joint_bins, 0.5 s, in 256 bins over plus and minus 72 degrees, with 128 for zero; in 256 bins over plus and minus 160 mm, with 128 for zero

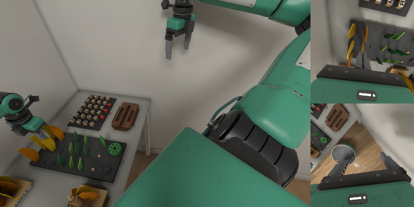R joints 15 111 -1 110 114 -96 18, 410 -527 402, 0 0 -100, 0 -100 0, 110. L joints 89 13 -103 69 94 -77 -2, 687 31 123, 0 0 -100, -85 -53 0, 2. Torso joints 688. Base. Camera 110 -62 655, 47 -52 -71, -74 -67 0

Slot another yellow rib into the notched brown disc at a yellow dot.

128 128 128 128 128 128 128 255 141 140 129 156 135 123 176 1 128 128 128 128
